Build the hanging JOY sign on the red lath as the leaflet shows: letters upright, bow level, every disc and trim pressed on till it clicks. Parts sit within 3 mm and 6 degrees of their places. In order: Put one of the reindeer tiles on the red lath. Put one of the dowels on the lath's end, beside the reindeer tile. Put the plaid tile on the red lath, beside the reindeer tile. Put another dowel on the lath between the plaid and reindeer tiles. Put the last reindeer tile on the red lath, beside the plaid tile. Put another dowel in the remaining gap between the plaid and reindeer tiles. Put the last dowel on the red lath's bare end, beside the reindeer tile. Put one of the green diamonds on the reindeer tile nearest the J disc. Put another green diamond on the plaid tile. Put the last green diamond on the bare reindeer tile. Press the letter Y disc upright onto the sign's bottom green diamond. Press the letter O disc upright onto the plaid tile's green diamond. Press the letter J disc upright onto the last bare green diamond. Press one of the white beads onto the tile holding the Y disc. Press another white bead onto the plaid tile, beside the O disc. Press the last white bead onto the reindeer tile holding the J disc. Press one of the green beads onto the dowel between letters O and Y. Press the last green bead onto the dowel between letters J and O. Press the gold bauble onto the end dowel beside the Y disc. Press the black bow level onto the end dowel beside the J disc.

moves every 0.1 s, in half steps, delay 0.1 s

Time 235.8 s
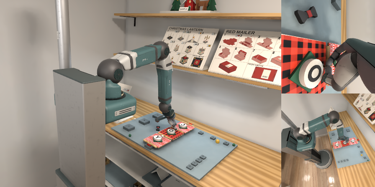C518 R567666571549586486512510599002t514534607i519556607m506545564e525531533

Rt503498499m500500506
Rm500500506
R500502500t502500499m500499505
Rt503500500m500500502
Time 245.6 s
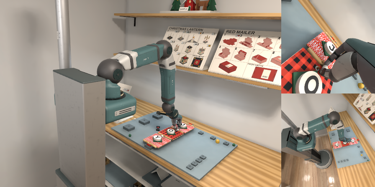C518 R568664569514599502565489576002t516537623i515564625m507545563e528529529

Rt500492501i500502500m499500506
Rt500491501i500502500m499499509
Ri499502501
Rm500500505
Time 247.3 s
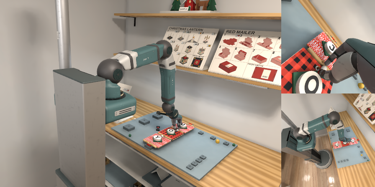C518 R568664569514599501565490576006t515533624i515565625m506544574e528529529

Rt501505498i501493498m500500498
Rt501506498i501491498m500500497
Rt501504499i501493499m500500497
Rt500504499i501493498m500500497
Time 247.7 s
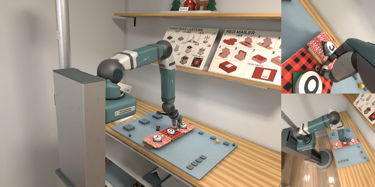C518 R568663570514599502565489576002t515536623i515563625m506544572e528529529

R500500497i501492498m500500497
R501496498t500504499m500500497
R498494499t500503499i501493498m500500497
R500492500m500500497
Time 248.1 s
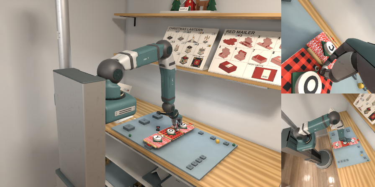C518 R568663569514599501565490576000t515538623i516559624m506544568e528528529

Rt500502500i500498500m500500497
R502496501m500500497
R500498500t499495502i499505502m500500508
Rt500500501i500499500m500500508
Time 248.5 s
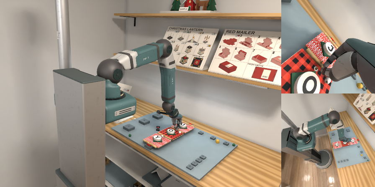C518 R568662569514599501565490576000t516540623i516555624m507544565e528527529

Rt500498501i500501501m500500508
Rt500498501i500501501m500500502
Rm500500501
hold
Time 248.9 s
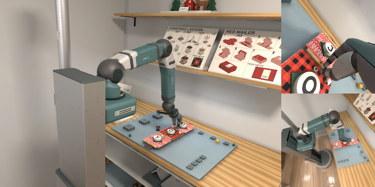C518 R568662569514599501565490576000t515537624i516558625m507544574e528527529

hold
R500492500t500492500i499507500
R500478500
R503472492505510506500
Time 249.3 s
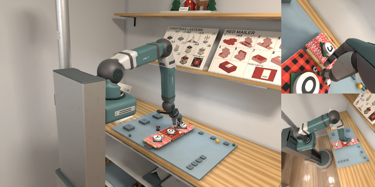C518 R568660569514599501565490576008t515531625i515563626m507544574e528526528

R507474483511526515500
R513482475517538524500
R515488469521546527500
R513494468523548526500
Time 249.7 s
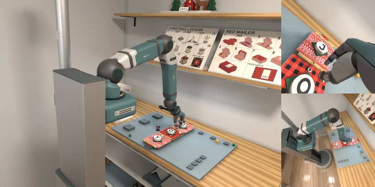C518 R570656565501599511582493557011t515528625i515565626m507544574e529521524

R511500466526548523500
R511504466528548519500
R512508465529548518500
R509508472522536513500
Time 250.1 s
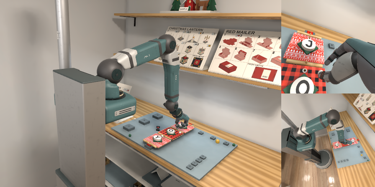C518 R572656560493595531597499524011t515528625i515565626m507544574e532522521

R505504486511518505500
hold
hold
R500502500
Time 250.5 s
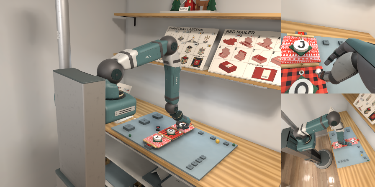C518 R572657558494593537599500517011t515528625i515565626m507544574e533523520

R500512507500498500500
R499522516
R499526516500498500500
R499522512500498500500
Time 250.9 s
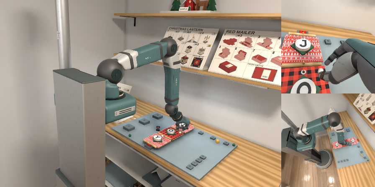C518 R572660560493593537598500518011t515528625i515565626m507544574e533527522

R499516504
R500514500
R500512500
R500512500
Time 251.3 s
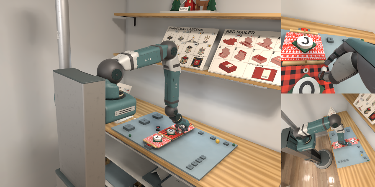C518 R572663561493593537598500518011t515528625i515565626m507544574e534530522

hold
hold
Rt500499500
hold
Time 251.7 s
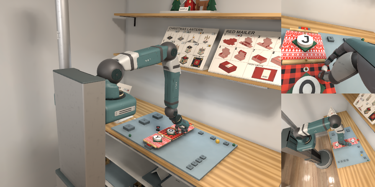C518 R572664561493593537598500518011t515528624i515565626m507544574e534530523

Rt500506500i501494500
Rt500505500
Rt500506500i500494500
Rt500503499i500496499
Rt500506498i501493498m500500498
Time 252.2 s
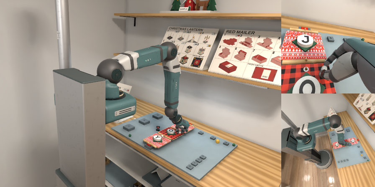C518 R572664561493593537598500518004t515533625i515560626m507544574e534530523

R500502500t500507498i501493498m500500497
Rm500500497
Rt500504499i501496499m500500497
Rm500500497
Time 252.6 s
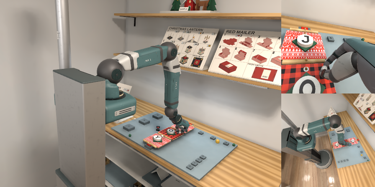C518 R572664561493593537598500518003t515533624i516559626m507544571e534530523

Rm500500497
hold
hold
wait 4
R500494500
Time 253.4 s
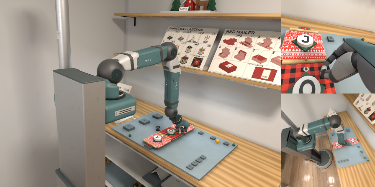C518 R572664561493593537598500518003t515533624i516559626m507544568e534530523

R500486500
R502474501498498499500
R502470497496496499500
R513472492482482495500
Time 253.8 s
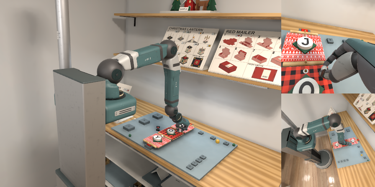C518 R572660561493593535598500520003t515533624i516559626m507544568e533526522

R520480485470468491500
R527488482465460488500
R527494479464458485500
R527496479465456483500
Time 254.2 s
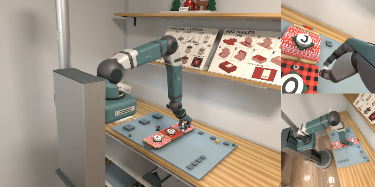C518 R577657556495599511590499544003t515533624i516559626m507544568e533522519

R526500477468456480500
R526502477470456479500
R523506477471456475500
R522506476473456472500
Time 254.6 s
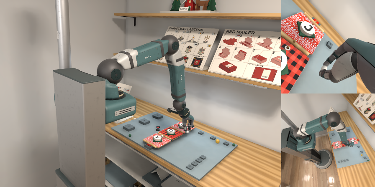C518 R583658551511599490571500570003t515533624i516559626m507544568e535522517

R522508476475458470500i500495498
R520510478477460467500t500505499i500494498
R519514477479462463500t500504499i500495498
R516518477479464461500i501496499
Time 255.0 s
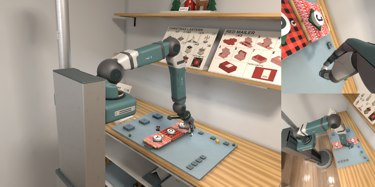C518 R588660546538590480548499588003t515533624i516559625m507544568e537526516

R513520478481466457500t501504499
R511526481483470454500
R510532482486474454500
R506534487489482463500t500505499i500495499
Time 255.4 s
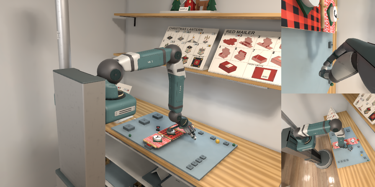C518 R592664542568571481527499596004t516533624i516559626m507544568e540537517

R503534492494490477500t500506498i500494498
R502526497498496489500t500505499i500495499m500500499
R501520498t500504499i501496499
R500514500
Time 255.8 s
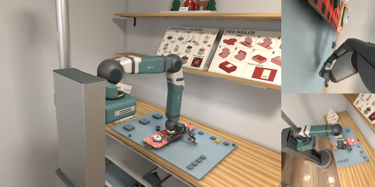C518 R593669541576563483523499597003t515533624i516559626m507544567e541545517

R498514499m500500501
R500508500
hold
hold
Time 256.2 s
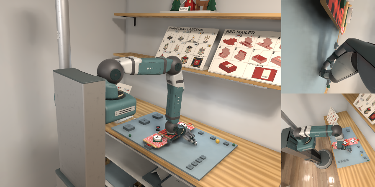C518 R593671541576563483523499597003t515533624i516559626m507544568e541547517

hold
Rt500502499i500498499
Rt501500500i500499500
Rt500498500i500502500
Rt500496500i500504500
Rt500494500i500507499m500500502
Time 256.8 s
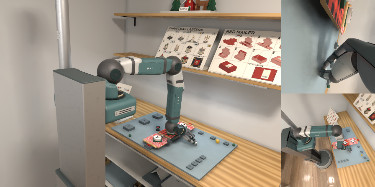C518 R593671541576563483523499597007t516531624i516561626m507544568e541547517

Rt500496500i499506500m500499503
Rt500499500i499503500m500499504
hold
Rm499500502
